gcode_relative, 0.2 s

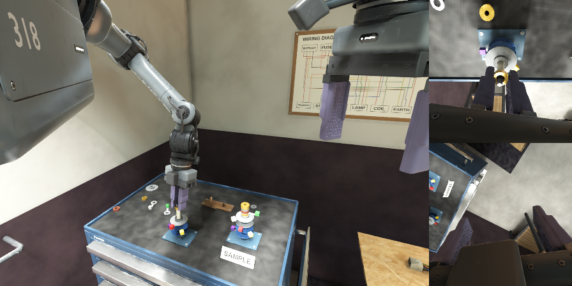R 386 -65 455, 0 0 -100, 0 -100 0, 94. L 220 384 122, -16 -11 -98, 58 -81 0, 20. Base. Camera 149 -244 542, 28 90 -33, 95 -31 -3

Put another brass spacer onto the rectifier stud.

T2 G91 G1 X-2.8 Y-1.5 Z-0.6 A-0.1 B0.3 C7.7 S0.3
